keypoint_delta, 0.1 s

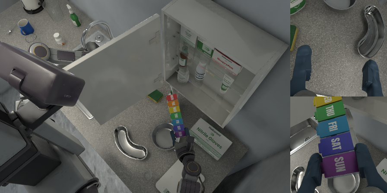R 58 927 269, -16 36 92, 98 -3 18, 44. L -237 1053 548, 49 73 -47, -70 0 -72, 72. Base. Camera 1303, -8 90 43, 100 9 0

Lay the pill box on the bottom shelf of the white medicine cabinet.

R499446493531482515513485500 L500500500500500500500500500 B500500500
